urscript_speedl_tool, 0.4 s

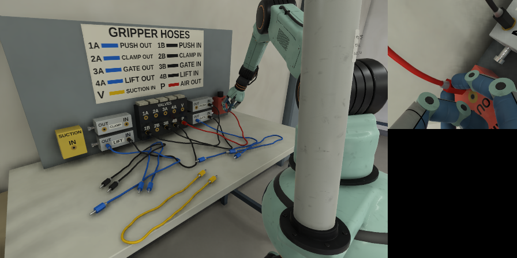R 192 334 1114, -30 89 35, -56 -46 69, 19, tips 0 28 102, 12 1 142, -12 0 142. Base. Camera 413, 0 37 93, 100 1 0

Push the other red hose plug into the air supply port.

speedl(in_tool([-0.017, 0.024, 0.002, 0.00, 0.00, 0.00]), a=5)
rq_move(248)
set_thumb([0.000, 0.000, 0.000])
set_index([0.000, 0.000, 0.000])
set_middle([0.000, 0.000, 0.000])
set_base([0.000, 0.000, 0.000])
